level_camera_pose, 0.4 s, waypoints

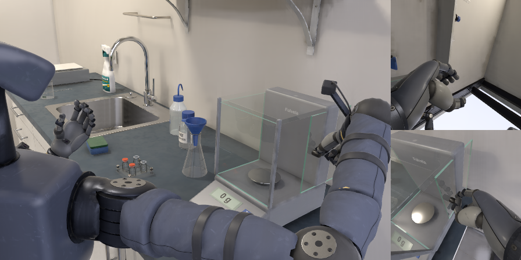R 288 368 746, -50 81 32, 68 13 72, 0, tips 33 78 94, 29 110 121, 5 40 64, -10 38 59, -22 38 55. L -321 297 880, 30 -82 -48, -47 31 -83, 44, tips 15 -17 124, 21 -76 125, 4 -76 125, -13 -77 121, -28 -78 110. Camera 563, 1 36 93, 100 -2 0
R572592436450581532568513572000t500500500i500500500m500500500r500500500l500500500 L420574470530418452453531417044t500500500i500500500m500500500r500500500l500500500

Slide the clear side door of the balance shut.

R564592430450581532568513572000t500501501
